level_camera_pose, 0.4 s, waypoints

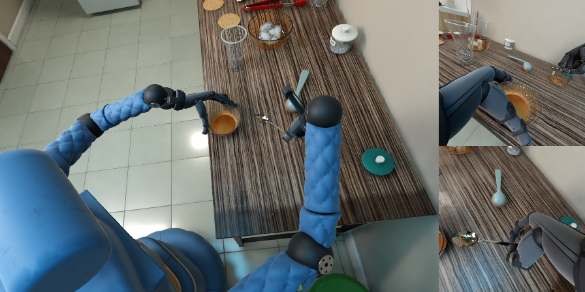R 122 653 342, -51 86 -6, 71 46 54, 0, tips 17 35 107, 24 52 109, 6 44 65, -13 42 58. L -82 693 453, 59 64 -49, -64 1 -77, 96, tips 18 30 112, 29 -107 123, 6 -105 125, -17 -102 121. Camera 741, -11 89 44, 99 13 0
R531663336449586494571546554000t500500500i500500500m500500500r500500500 L479673363559564451436501423096t500500500i500500500m500500500r500500500

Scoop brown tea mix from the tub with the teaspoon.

R512667341448585496572547551000t502504498i500498499 L479674363559564451436501423096t499496502i500506502
